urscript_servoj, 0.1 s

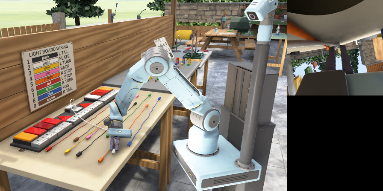R joints -15 38 -36 122 60 85 5, 524 48 860, 25 72 -65, -94 33 1, 12. Torso joints 426. Base. Camera 631 1047 1460, -23 -91 -33, -97 24 0
servoj([-0.2681, 0.6602, -0.6341, 2.1212, 1.0405, 1.4785, 0.0951])
rq_move(214)
set_torso([0.426])
set_base([0.000, 0.000, 0.0000])

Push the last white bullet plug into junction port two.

servoj([-0.2883, 0.6261, -0.6569, 2.0894, 0.9655, 1.4689, 0.1593])
rq_move(255)
